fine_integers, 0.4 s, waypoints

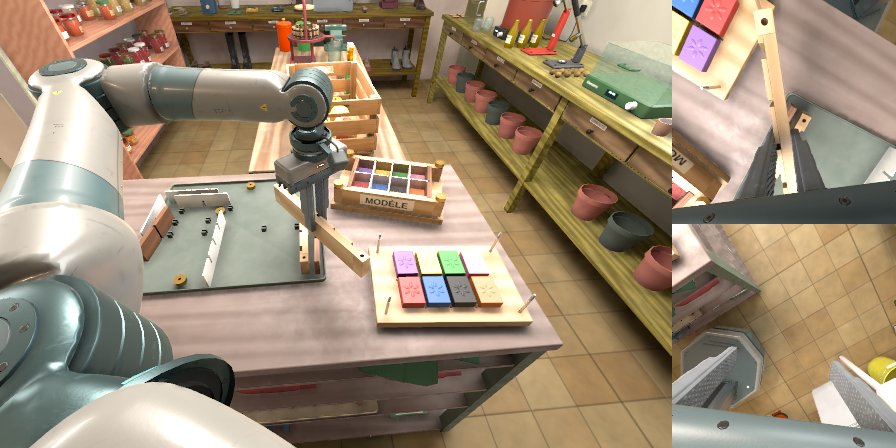R 432 -379 1031, 0 0 -100, 0 -100 0, 128. L 469 335 986, 0 0 -100, -97 26 0, 19. Base. Head 34 45. Camera 122 46 1425, 58 40 -71, 56 -83 0
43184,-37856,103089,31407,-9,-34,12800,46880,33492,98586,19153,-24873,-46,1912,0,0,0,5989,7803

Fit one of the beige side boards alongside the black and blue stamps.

43202,-37897,103099,31420,-10,-16,12800,48941,16904,98679,24226,-19982,29,36,-20,5,-1,5987,7803
